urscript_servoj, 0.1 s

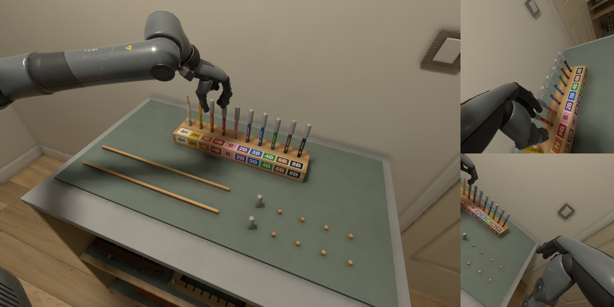R joints 51 92 -31 119 92 -66 22, 564 -279 333, 0 1 -100, 92 38 0, 96, tips 17 -13 122, 29 106 123, 6 107 125, -18 107 121. L joints 36 72 -32 115 58 -66 32, 613 266 208, 5 4 -100, -96 26 -4, 30, tips 17 -24 124, 26 -70 124, 6 -71 125, -13 -40 65. Torso joints 643. Base. Camera 209 -131 562, 56 46 -69, 66 -75 4
servoj([0.8869, 1.6083, -0.5472, 2.0686, 1.6027, -1.1549, 0.3823]) # right
rq_move(0) # right
set_thumb([0.017, -0.013, 0.122]) # right
set_index([0.029, 0.106, 0.123]) # right
set_middle([0.006, 0.107, 0.125]) # right
set_ring([-0.018, 0.107, 0.121]) # right
servoj([0.6338, 1.2493, -0.5577, 2.0144, 1.0087, -1.1481, 0.5600]) # left
rq_move(174) # left
set_thumb([0.017, -0.024, 0.124]) # left
set_index([0.026, -0.070, 0.124]) # left
set_middle([0.006, -0.071, 0.125]) # left
set_ring([-0.013, -0.040, 0.065]) # left
set_torso([0.643])
set_base([0.000, 0.000, 0.0000])

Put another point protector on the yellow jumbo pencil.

servoj([0.8870, 1.6074, -0.5476, 2.0677, 1.6020, -1.1550, 0.3819]) # right
servoj([0.6384, 1.1714, -0.6300, 2.0913, 0.8759, -1.1956, 0.6869]) # left
rq_move(172) # left
set_thumb([0.017, -0.023, 0.124]) # left
set_index([0.026, -0.071, 0.124]) # left
set_ring([-0.013, -0.040, 0.066]) # left
set_base([0.000, 0.000, -0.0004])
